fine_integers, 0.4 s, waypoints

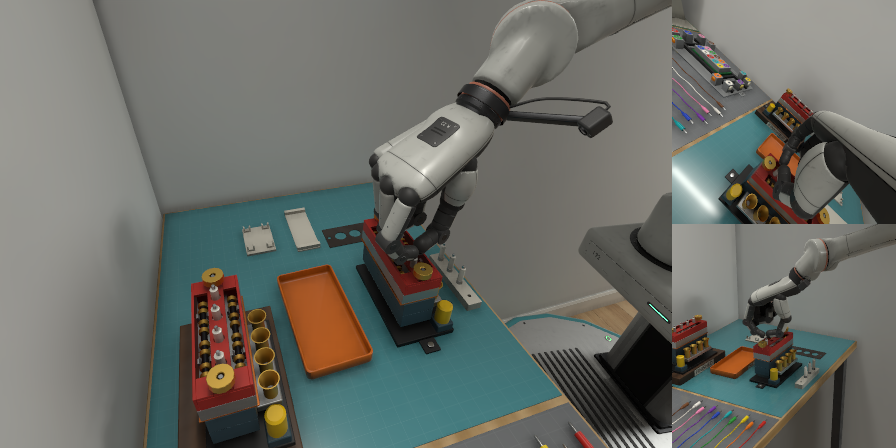R 681 104 128, 7 2 -100, 93 35 8, 0, tips 24 55 153, 28 76 156, 9 64 89, -14 61 79, -31 59 72. Base. Camera 845 469 462, -13 -80 -59, -99 16 1
68105,10370,12819,17652,25416,931,0,2404,5492,15285,2849,7584,15625,925,6424,8867,-1408,6074,7928,-3135,5933,7206,0,0,0

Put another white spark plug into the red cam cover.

64529,6401,15376,19735,23802,744,1114,2405,4375,15410,2568,9000,15732,925,6131,10504,-1393,5698,9306,-3021,5641,7941,-1,-1,2
